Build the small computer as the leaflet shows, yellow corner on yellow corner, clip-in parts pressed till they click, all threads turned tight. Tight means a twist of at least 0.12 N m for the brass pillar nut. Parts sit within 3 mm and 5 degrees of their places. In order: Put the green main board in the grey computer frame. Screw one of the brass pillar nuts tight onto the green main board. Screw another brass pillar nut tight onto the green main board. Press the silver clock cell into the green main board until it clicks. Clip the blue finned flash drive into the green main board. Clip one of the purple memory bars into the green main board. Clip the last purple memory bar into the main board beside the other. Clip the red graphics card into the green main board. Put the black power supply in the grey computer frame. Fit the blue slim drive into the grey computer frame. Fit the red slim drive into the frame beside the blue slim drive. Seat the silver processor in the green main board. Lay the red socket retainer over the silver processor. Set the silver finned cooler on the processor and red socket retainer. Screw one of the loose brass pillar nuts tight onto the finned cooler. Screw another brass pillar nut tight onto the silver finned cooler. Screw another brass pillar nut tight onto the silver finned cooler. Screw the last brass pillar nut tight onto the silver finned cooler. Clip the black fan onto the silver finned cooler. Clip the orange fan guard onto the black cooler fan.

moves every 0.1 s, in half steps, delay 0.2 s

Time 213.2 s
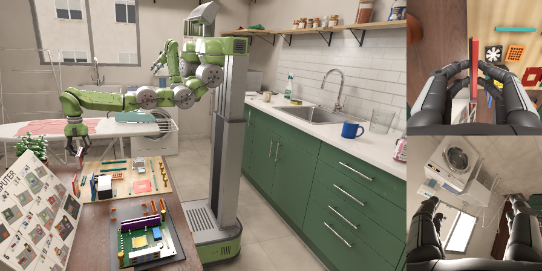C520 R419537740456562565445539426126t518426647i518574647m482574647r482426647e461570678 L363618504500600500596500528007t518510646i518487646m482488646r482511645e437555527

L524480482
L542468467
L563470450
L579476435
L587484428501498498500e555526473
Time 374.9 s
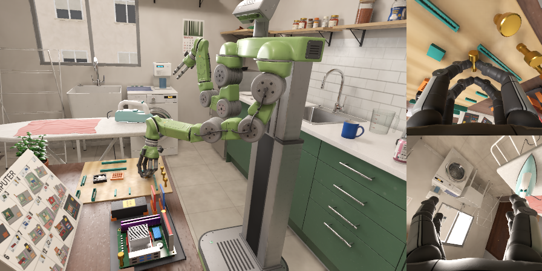C520 R469535662456562565445539426126t518426647i518574647m482574647r482426647e513567598 L434647515484596478580500440003t518508646i518489647m482494645r482505646e514581495

L485488499500584500500
L483492499500588500500
L483496499500590500500
L481498498500588500500
L481500498500588500500
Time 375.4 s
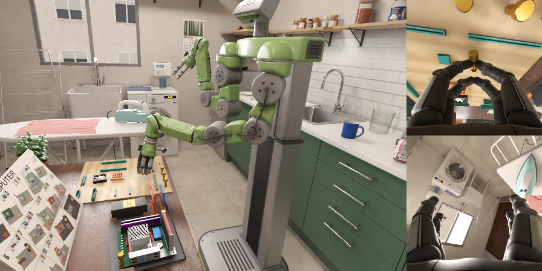C520 R470535662456562565445539426126t518426647i518574647m482574647r482426647e513567598 L430644515474596491530500405003t518508646i518489647m482494645r482505646e518584491

L483500499500588500500
L483500499500590500500
L481504498502586501500
L483514499502576501500
L487520499500562500500
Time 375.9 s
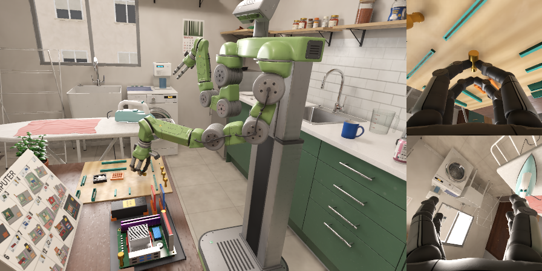C520 R469535662456562565445539426126t518426647i518574647m482574647r482426647e513567598 L425644516476596512453500412003t518508646i518489647m482494645r482505646e515585486

L494514499499536502500
L500504500501514503500
hold
L504498497500500500500
hold
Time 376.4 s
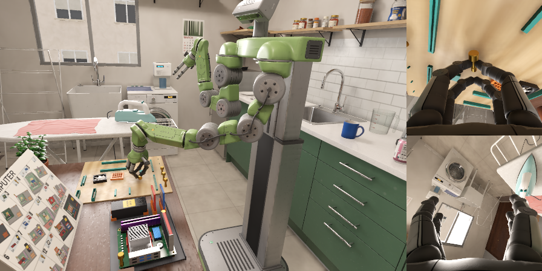C520 R469535662456562565445539426126t518426647i518574647m482574647r482426647e513567598 L423648516482596521425500434003t518508646i518489647m482494645r482505646e509584485

hold
L501502498
L500506500500498500500
L502508501
L503506499
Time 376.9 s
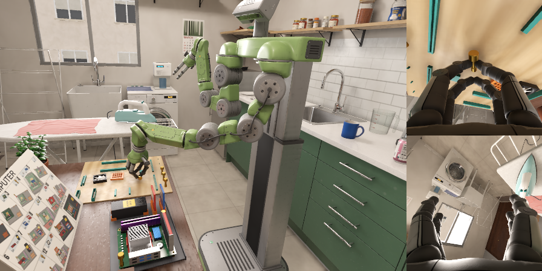C520 R469535662456562565445539426126t518426647i518574647m482574647r482426647e513567598 L423648516482596520425500434003t518508646i518489647m482494645r482505646e509584485

hold
hold
L503500499t500493497i500511496m500508496r500492496
Lt500498499i500504499m500503499r500497499
Lt500501500i500499500m500499500r500501500
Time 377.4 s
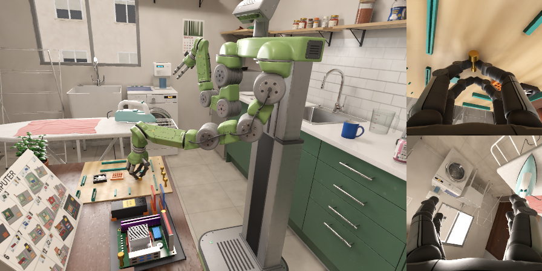C520 R469535662456562565445539426126t518426647i518574647m482574647r482426647e513567598 L422649516482596520425500434003t518508646i518489647m482494645r482505646e509585485

Lt500501500i500499500m500499500r500501500
Lt500502500i500498500m500498500r500502500
Lt500502500i500498500m500498500r500502500
Lt500506500i500494500m500494500r500507500
Lt500511500i500488500m500488501r500512501
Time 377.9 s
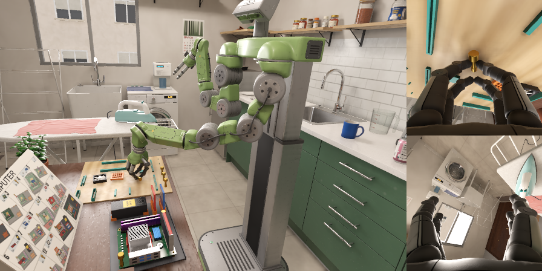C520 R469535662456562565445539426126t518426647i518574647m482574647r482426647e513567598 L423649516482596520425500434008t518511647i518487647m482492646r482508646e509585485

Lt500509500i500486500
Li500488499r500508500
Li500491499r500504500
Li500497500m500498500
Li500504501
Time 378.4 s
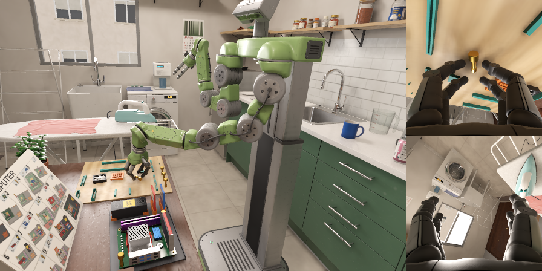C520 R469535662456562565445539426126t518426647i518574647m482574647r482426647e513567598 L423649516482596520425500434031t518521647i518474646m482480647r482520646e509585485

Li500506501
Li500506500
Li500505500
L501498498i500504500
L501492498i500504500
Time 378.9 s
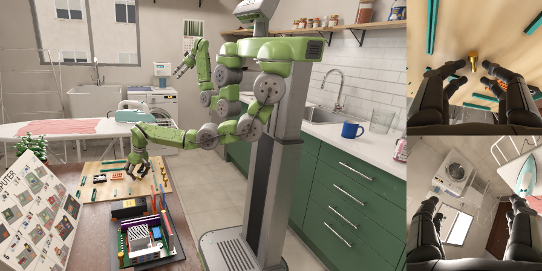C520 R469535662456562565445539426126t518426647i518574647m482574647r482426647e513567598 L423649516482596520425500434028t518521647i518477647m482479647r482521647e509585485

L503486499i500502500
L503480499i500499500
L504478497502500501500
L507482494511500510500
L511486490522500519500
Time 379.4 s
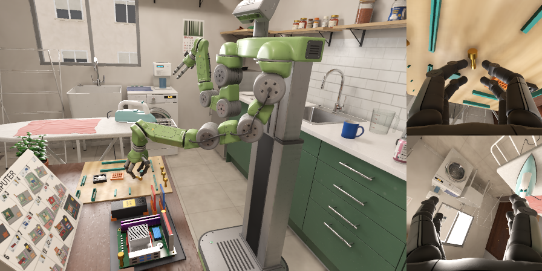C520 R469535662456562565445539426126t518426647i518574647m482574647r482426647e513567598 L423646516482596521425500434026t518521647i518480647m482479647r482521647e509584485

L516492485527500522500
L515490487526500524500
L515490487526500524500
L513490486528500524500
L512492488528500524500
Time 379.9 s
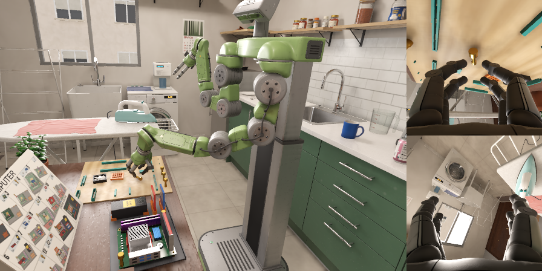C520 R470535662456562565445539426126t518426647i518574647m482574647r482426647e513567598 L425643513465585540425500434026t518521647i518479647m482479647r482521647e524593478

L514492489525500523500
L511494492517500515500
hold
hold
hold
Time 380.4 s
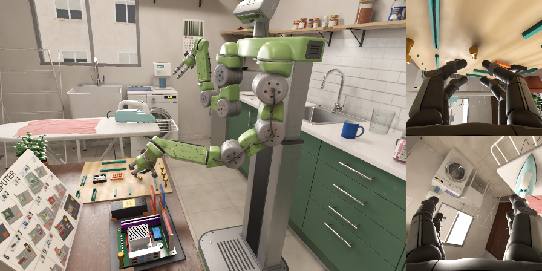C520 R470535662456562565445539426126t518426647i518574647m482574647r482426647e513567598 L427641512453571553425500434026t518521647i518479647m482479647r482521647e533599474

L502514501500494500500
L504528502499488502500
L505534503
L502524501499496502500
L501514498
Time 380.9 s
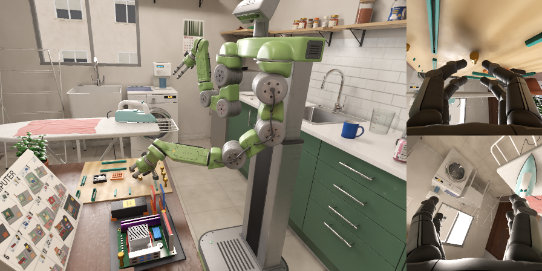C520 R469535662456562565445539426126t518426647i518574647m482574647r482426647e513567598 L427645512450571551429500430026t518521647i518479647m482479647r482521647e535600474

hold
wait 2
Lt500497500i500503500m500503500r500497500
Lt500492500i500509500m500509500r500492500
Lt500498499i500503499m500503499r500497499
Lt500495498i500509497m500509497r500492497
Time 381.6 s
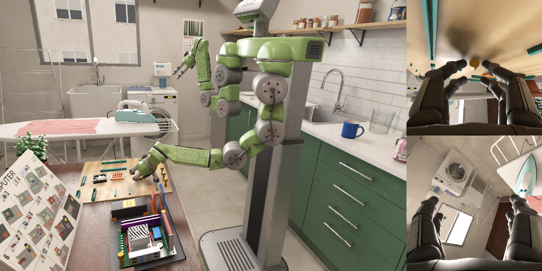C520 R469535662456562565445539426126t518426647i518574647m482574647r482426647e513567598 L427648512450571550429500429026t518521647i518479647m482479647r482520647e535601475

Lt500496500i500504500m500504500r500496500
Lt500497501r500497501
Lt500503501i500498501m500502502r500499502
Lt500498499i500504498m500501499r500499499
Lt500494497i500509496m500506497r500494497
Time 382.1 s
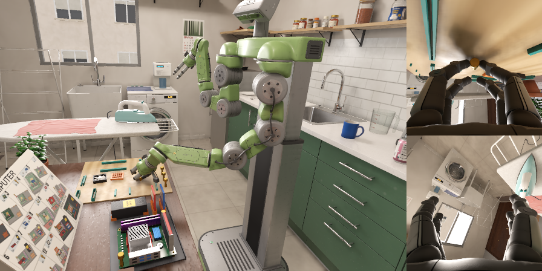C520 R469535662456562565445539426126t518426647i518574647m482574647r482426647e513567598 L427648512450571550429500429015t518515647i518485647m482488646r482512646e535601475

Lt500488496i500515495m500511495r500489495
Li500514495m500511496r500489496
L503498499i500514495
hold
Lr500494497
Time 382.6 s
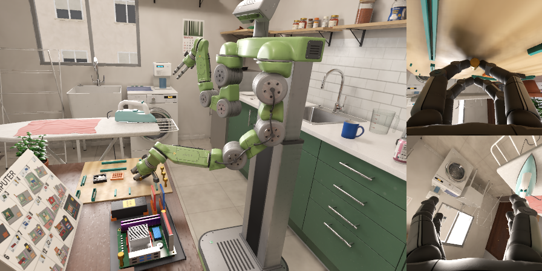C520 R469535662456562565445539426126t518426647i518574647m482574647r482426647e513567598 L427648512450571550429500429012t518514646i518486646m482494644r482506644e535601475

hold
L503496499
L503482499
L501468498501498498500
L501460498509488491500
L504462497518476480500
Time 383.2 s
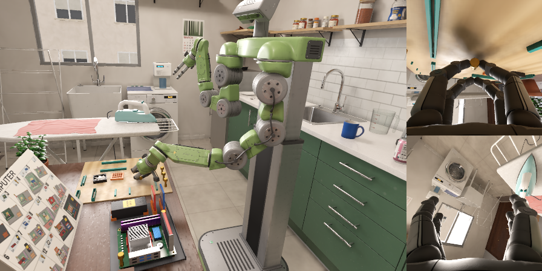C520 R469535662456562565445539426126t518426647i518574647m482574647r482426647e513567598 L427644512450571550429500429012t518515646i518486646m482494644r482506644e535600475

L504474495526462468500
L503488495535452459500
L503496495537446455500
L503496493537444454500
L505498494537444454500
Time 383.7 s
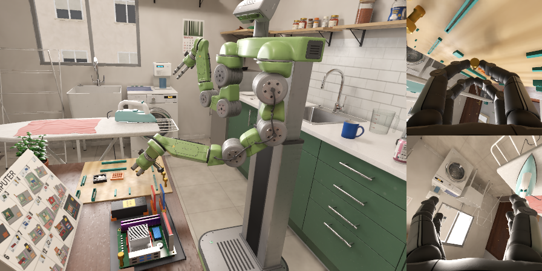C520 R469535662456562565445539426126t518426647i518574647m482574647r482426647e513567598 L427639511453573550463535414012t518515646i518486646m482494644r482506644e534597474

L505498494537444455500
L504498495535442454500
L504498495533442454500
L503498495533442454500
L503498493533442454500
